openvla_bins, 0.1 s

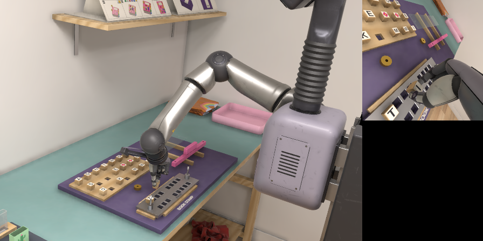R -78 189 1270, -11 93 36, 33 -31 89, 7, tips 12 25 104, 13 52 105, 6 38 53, -9 36 47. Base. Camera 726, 11 -93 -36

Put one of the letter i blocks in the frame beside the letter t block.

128 129 128 128 130 129 0 128 128 128 128 128 128 128 128 128 128 128 128 128 128 128
